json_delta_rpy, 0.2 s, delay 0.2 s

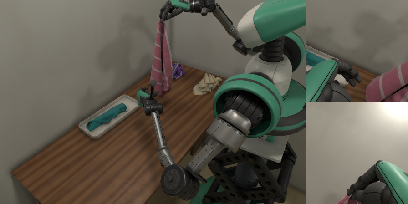R 535 -130 1309, 61 35 -71, 62 36 70, 0, tips 15 46 125, 26 46 124, 6 49 126, -10 43 56, -22 42 51. L 494 45 1017, 12 -93 -35, -98 -16 9, 40, tips 15 -19 124, 24 -74 125, 6 -74 125, -10 -40 66, -21 -39 59. Base. Camera -70 814 1708, 46 -63 -62, -83 -56 -4

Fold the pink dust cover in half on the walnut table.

{}
